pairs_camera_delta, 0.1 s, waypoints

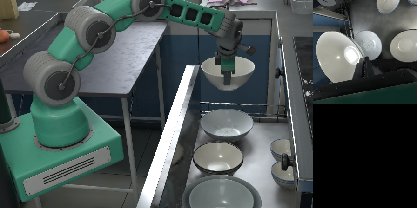R 262 -86 1568, 11 62 78, -7 79 -61, 4. Camera 1011, -7 -87 -48

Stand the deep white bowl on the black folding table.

position x=-65 y=-77 z=+2 rotation rx=-0.3 ry=-0.1 rz=-0.1 grip=-4
